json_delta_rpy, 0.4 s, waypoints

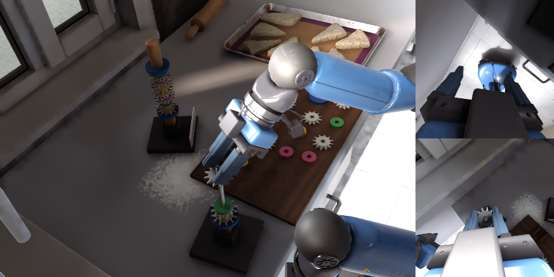R 658 103 250, 56 35 -75, 53 -85 0, 34. L 488 257 82, 0 0 -100, 0 -100 0, 94. Base. Camera 550 561 818, 17 -67 -72, -98 -14 -10

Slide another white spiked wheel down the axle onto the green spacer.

{"right": {"position": {"x": -0.1, "y": -0.2, "z": -68.7}, "rotation": {"roll": 0.1, "pitch": -0.1, "yaw": 0.0}, "grip": 0.00}, "left": {"position": {"x": 0.1, "y": -0.2, "z": 0.0}}}
